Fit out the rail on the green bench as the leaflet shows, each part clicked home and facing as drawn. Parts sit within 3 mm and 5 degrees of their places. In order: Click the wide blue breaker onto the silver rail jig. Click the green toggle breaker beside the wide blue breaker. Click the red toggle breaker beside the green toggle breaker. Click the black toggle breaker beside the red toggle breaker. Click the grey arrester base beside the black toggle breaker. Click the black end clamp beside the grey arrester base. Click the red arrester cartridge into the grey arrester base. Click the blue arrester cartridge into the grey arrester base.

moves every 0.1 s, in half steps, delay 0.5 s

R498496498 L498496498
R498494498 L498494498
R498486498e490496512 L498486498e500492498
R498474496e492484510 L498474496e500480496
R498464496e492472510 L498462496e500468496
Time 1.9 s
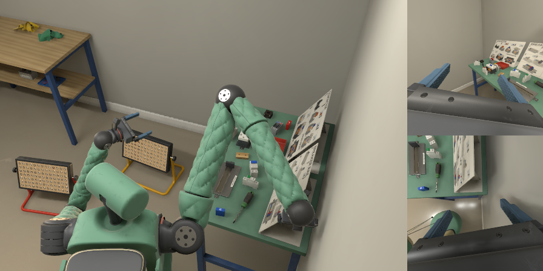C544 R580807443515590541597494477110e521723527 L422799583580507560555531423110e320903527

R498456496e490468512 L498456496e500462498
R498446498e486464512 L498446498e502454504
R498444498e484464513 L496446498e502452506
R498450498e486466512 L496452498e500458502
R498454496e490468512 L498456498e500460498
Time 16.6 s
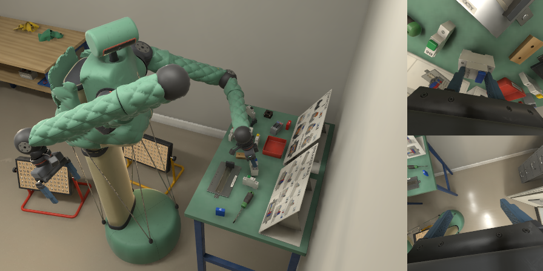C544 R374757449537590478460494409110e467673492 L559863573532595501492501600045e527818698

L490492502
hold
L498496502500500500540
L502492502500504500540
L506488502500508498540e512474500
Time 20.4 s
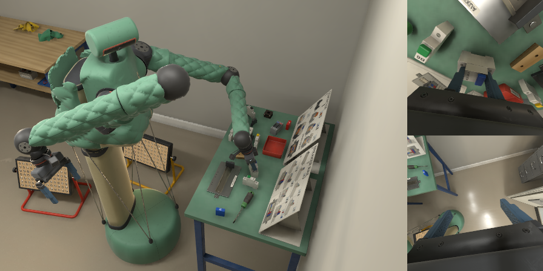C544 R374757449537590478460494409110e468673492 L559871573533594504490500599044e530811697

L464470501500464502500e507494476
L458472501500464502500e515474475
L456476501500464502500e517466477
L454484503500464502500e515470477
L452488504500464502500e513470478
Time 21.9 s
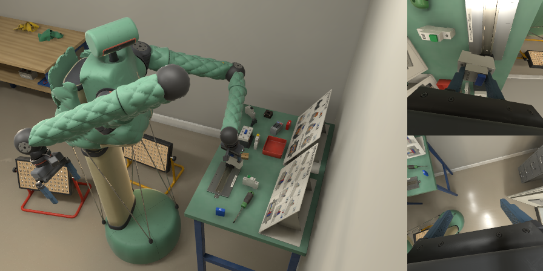C544 R374757449537590478460494409110e468673492 L532856574517595526418500557044e537797685

Le502494494
hold
hold
hold
hold
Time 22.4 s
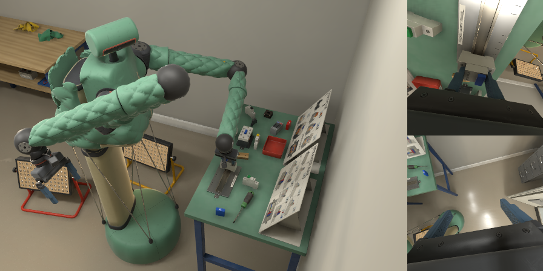C544 R374757449537590478460494409110e468673492 L525866576513594531408500539044e539791681

L500502504500498500500
L502508504
L502512504
L500512504
L498516504
L496520502
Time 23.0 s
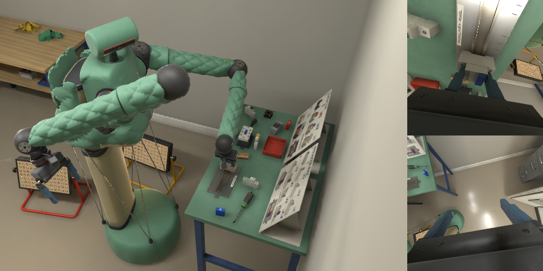C544 R374757449537590478460494409110e468673492 L525867576513594531408500538044e539790681

L498530502500500500500
L498538502
L498540500
L498538502
L498528502
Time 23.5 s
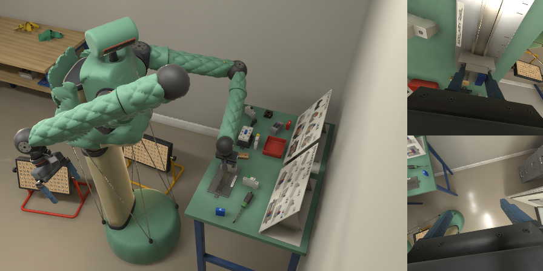C544 R374757449537590478460494409110e468673492 L526869576513594532408500538044e539792680

L496514502
L496504500
L496496500
L496494500
hold
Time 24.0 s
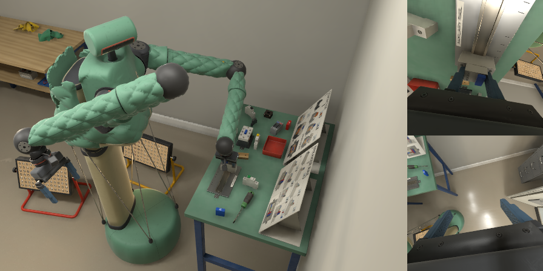C544 R374757449537590478460494409110e469674492 L526870577514593533408500538044e539792680

hold
hold
L496496500
L496498500498500500516
hold
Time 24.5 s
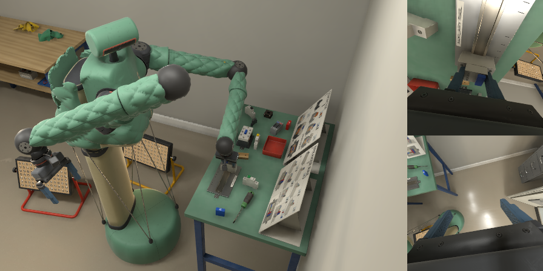C544 R374757449537590478460494409110e468673492 L526870577513594533408500538044e539792680

hold
hold
L498494500
L498476500
L498454496500500500500e510460486
L504444490498500500500e515432481
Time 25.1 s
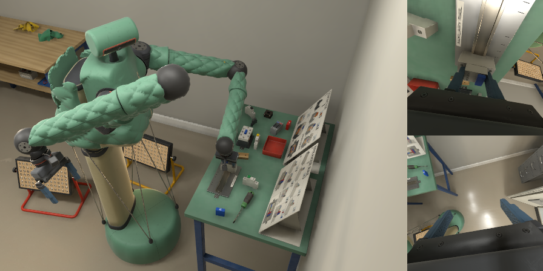C544 R374757449537590478460494409110e467673492 L525870577513594532408500538060e539792680

L511450484494502500507e510450486
L519462477484504499500e502480506
L525478475472504499500e497502528
L531486473466506499500
L533490473466508499500
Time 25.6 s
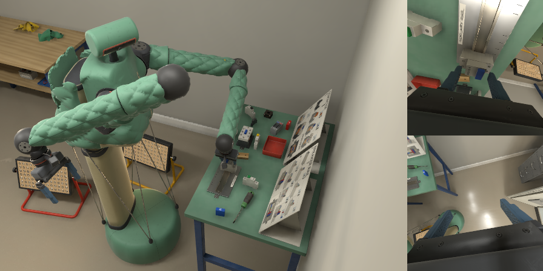C544 R374757449537590478460494409110e468673492 L526862575513594532408500538060e540784679

L535492469466508501500
L535494465464506505500
L539494465466506511500
L541498465471508517500
L539500467475508523500
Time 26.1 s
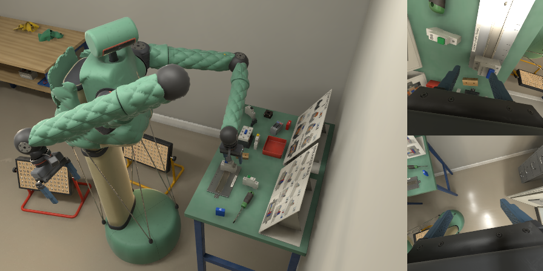C544 R374757449537590478460494409110e468673492 L532856568515598511409509541067e540781684

L537504467477508527500
L535506467481508525500
L531512469485508523500
L525520475491504516500
L515524483
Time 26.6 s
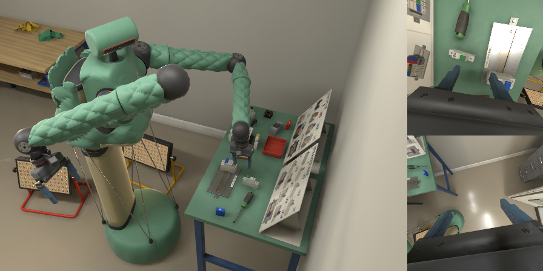C544 R374757449537590478460494409110e467673492 L543856558504598482411511544067e538788693

L508516492
hold
hold
hold
hold
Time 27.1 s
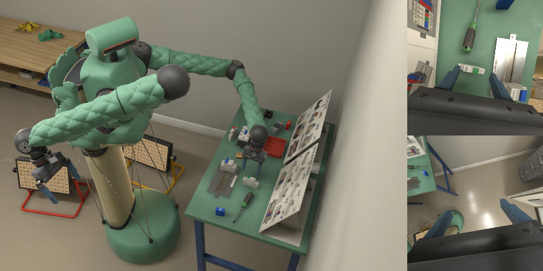C544 R374757449537590478460494409110e467673492 L551860550483594470412499548067e536797691

hold
L496514498
L494530494
L494540494
L496536496
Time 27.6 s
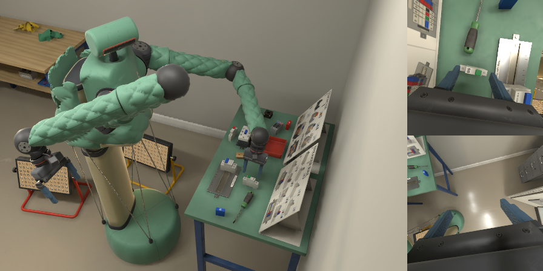C544 R374757449537590478460494409110e467673492 L552862549484594470412500548067e536798690

L496526498
L496516500
hold
hold
L498496500500502500460
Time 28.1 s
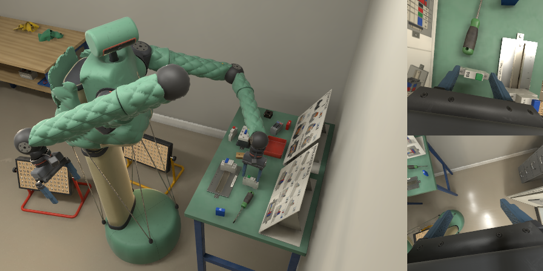C544 R374757449537590478460494409110e467673492 L551869548483594470412500548067e535801688

L498496500500502500460
L498496502498500500460
L500498502498500500460
L498494504500500500490
L496474504500500498490
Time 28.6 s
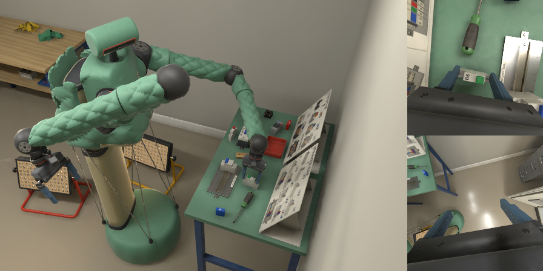C544 R374757449537590478460494409110e467673492 L551872547483594470412500548061e535804687

L492450506500498498490
L476430513500496500500
L455420525500494500500
L433432538500492500500e503470538
L419458547500492500500
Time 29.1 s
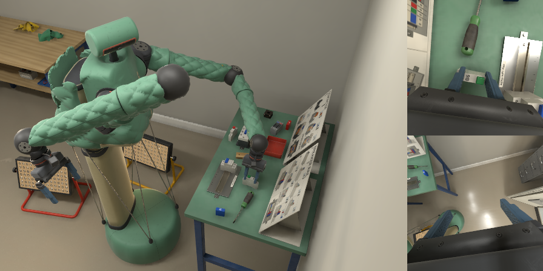C544 R374757449537590478460494409110e467673492 L551870548483594470412500548044e535803688

L416486551500494502500
L416510553500494502500
L426534548500494502500
L445548540500494500500
L467550529
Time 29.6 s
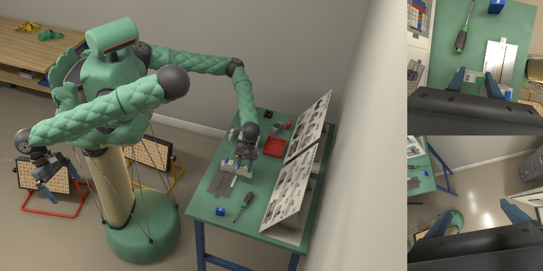C544 R374757449537590478460494409110e467673492 L538854555486594469410501543044e536795698

L485540519
L494522510
hold
hold
hold
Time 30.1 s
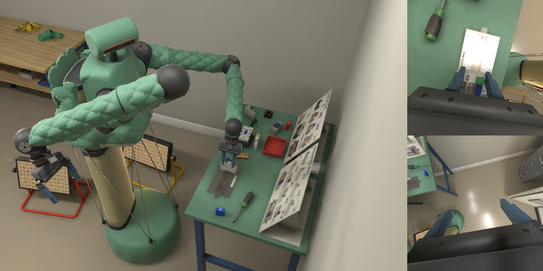C544 R374757449537590478460494409110e468673492 L522862565487594468408500539044e532800708

hold
hold
L500494502
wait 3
L498502504
L498508504
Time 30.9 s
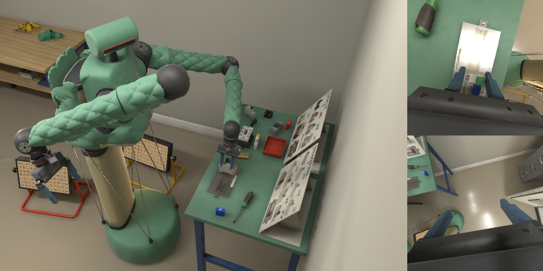C544 R374757449537590478460494409110e468673492 L521867567487594468408500539044e530803710

L500510504
L500512504
L498518504
L498524504
L498528502
L498536502
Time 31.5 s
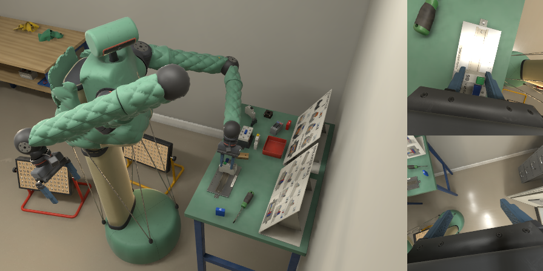C544 R374757449537590478460494409110e468673492 L522867567487594468408500539044e530803710

L498540500500500500500
L498538500
L498526500
L498514502e502500496
L496504502e502498496
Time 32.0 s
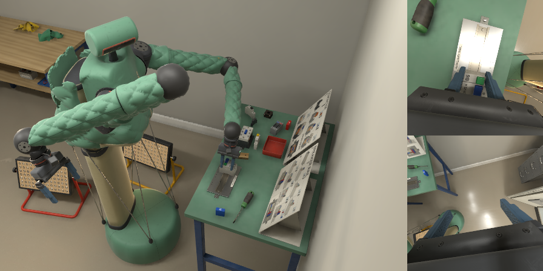C544 R374757449537590478460494409110e468673492 L522869568487594468408500538044e529805710

L496496502
L496494502
hold
hold
hold
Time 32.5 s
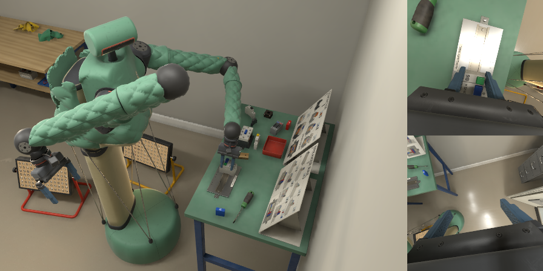C544 R374757449537590478460494409110e469674492 L522869568487594468408500538044e530804710

L498492500
hold
hold
hold
hold
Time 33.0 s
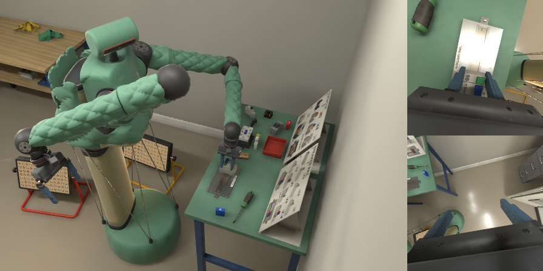C544 R374757449537590478460494409110e467673492 L522869568487594468408500538044e530804711

L498494502
L498496502500500500516
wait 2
L498498502
L498496502
L500474506
L502450514
L503440530500504498500
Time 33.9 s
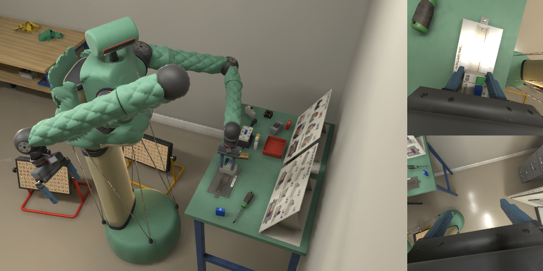C544 R374757449537590478460494409110e467673492 L522869567487594468408500539060e530804710

L503442544500510494507
L506458554500518488500
L506474554499526482500
L506484550501532480500
L503490544503532480500
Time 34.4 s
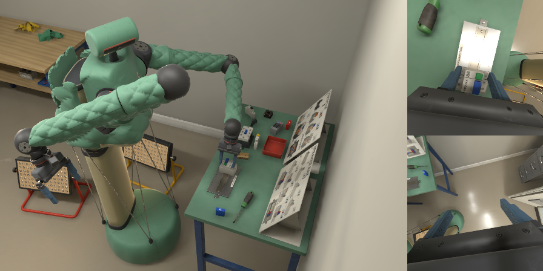C544 R374757449537590478460494409110e468673492 L523861570487594468408500539060e530800714

L505490544503532480500e495472528
L505492546503532482500e493472530
L504492548503532482500e491474530
L503492546503532482500
L503494546505532482500
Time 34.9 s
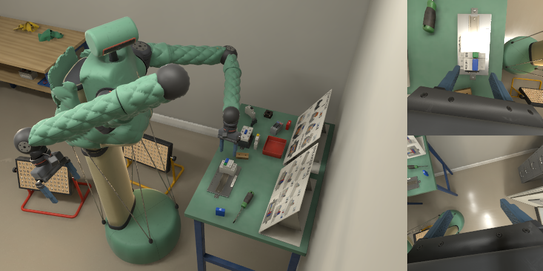C544 R374757449537590478460494409110e468673492 L524855583494596471421514560067e528792725

L505494546505532482500
L503496546505532482500
L503498546507532484500
L503496546507532484500
L504496548507532484500
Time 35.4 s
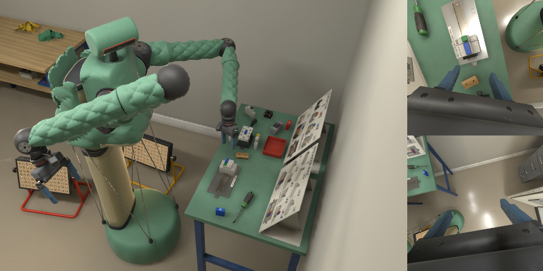C544 R374757449537590478460494409110e468673492 L526853594502597474443522579067e526786732

L504498548507534484500
L504498548508534486500
L506500548508534486500e483474529
L506500548510534486500e483474531
L503500546510534486500
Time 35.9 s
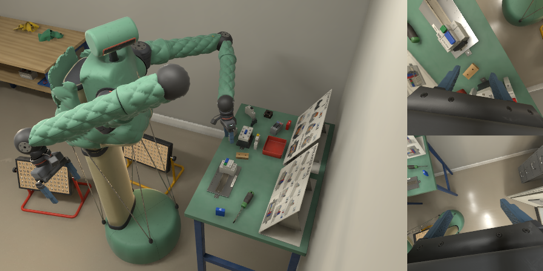C544 R374757449537590478460494409110e468673492 L528853606511597478473524593067e522780741

L504502548510532486500
L504502548510534488500
L504502548512534488500
L504504548512532488500
L506508552512532488500
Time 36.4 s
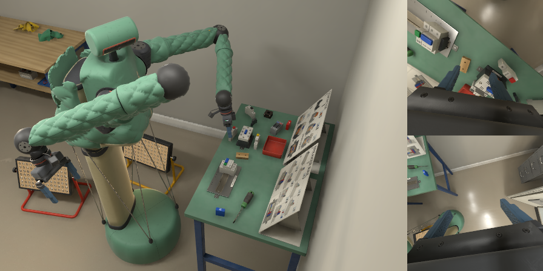C544 R374757449537590478460494409110e468673492 L530853619518596481510518598067e515774753

L508514560510530490500
L506522564508524492500
L506530552504512494500e471502527
L505530534502504498500
L502518514
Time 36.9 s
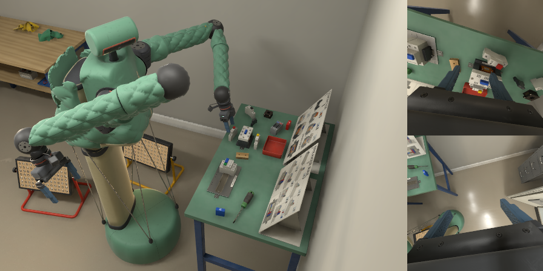C544 R374757449537590478460494409110e468673492 L531855631523596483539507592067e510771761

hold
L498498498
hold
hold
hold
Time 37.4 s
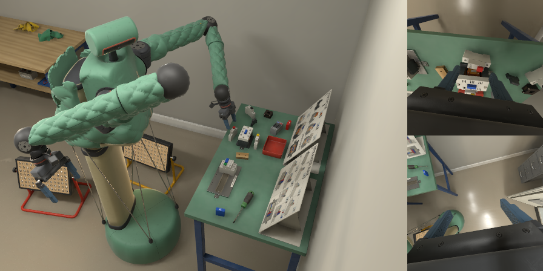C544 R374757449537590478460494409110e468673492 L534862643526595484552500586067e501770770

hold
L496498498
hold
hold
hold
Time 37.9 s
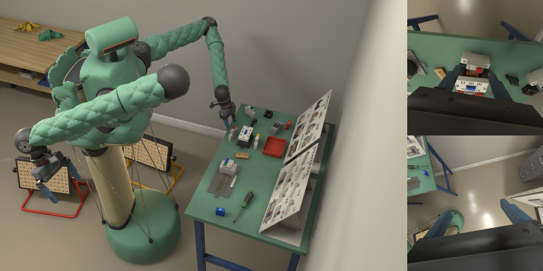C544 R374757449537590478460494409110e468673492 L534862643526595484552500586067e500771770

L502514500
L504532498
L504540496
L504538496500500498500
L502528498
L500514500
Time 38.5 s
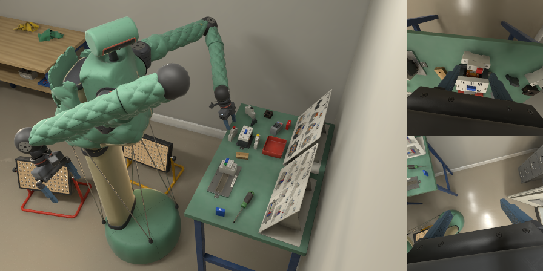C544 R374757449537590478460494409110e468673492 L533862643526595484552500586067e501771770

L498504500
hold
hold
L500496500500500500460
L500498500500500500460
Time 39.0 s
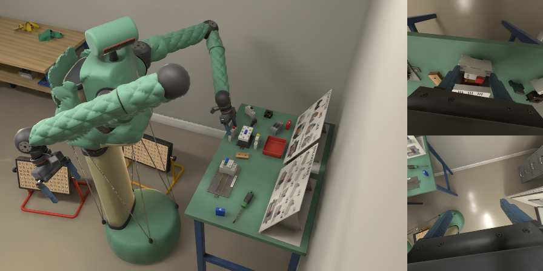C544 R374757449537590478460494409110e468673492 L535872642526595484552500586067e502776768

L498498500500500500460
L498498500500500500460
L498496500500500500490
L498496500500500500490
L498492500500500500490
